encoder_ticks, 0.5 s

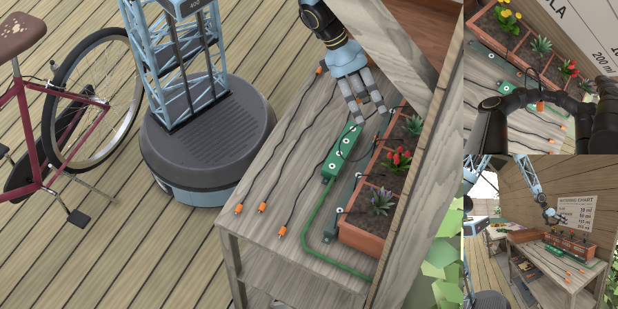R joints 2 28 9 122 -2 -4 40, 749 84 256, 55 12 -82, 71 -58 40, 0, tips 0 -11 158, 30 107 170, 0 9 160, -30 108 170. Torso joints 598. Camera 1364 -739 1506, -47 29 -83, 62 78 -8
2074,2363,2152,3441,2028,2001,2499,0,0,-11,158,30,107,170,0,9,160,-30,108,170,598

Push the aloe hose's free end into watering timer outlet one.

1925,2418,2132,3574,2269,1557,2653,0,0,2,149,30,104,171,0,-11,146,-30,104,172,599
